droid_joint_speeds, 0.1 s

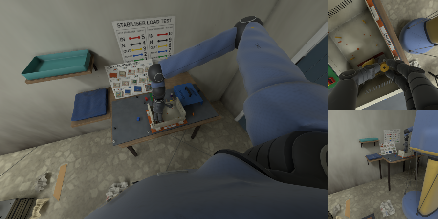R joints 94 35 -112 126 -72 -9 31, 563 -130 899, 0 0 -100, -85 52 0, 13, tips 0 -19 176, 15 17 178, -15 16 178. Torso joints 766. Base. Head -17 53. Camera 128 -28 1574, 58 -18 -80, -30 -96 0

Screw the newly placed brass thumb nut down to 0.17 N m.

[0.02, 0.00, -0.02, 0.00, 0.02, 0.02, -0.94, 0.89, 0.000, -0.014, 0.002, 0.000, 0.018, 0.000, 0.000, 0.018, 0.002, 0.000, 0.000, 0.000, 0.00, 0.00, 0.00]
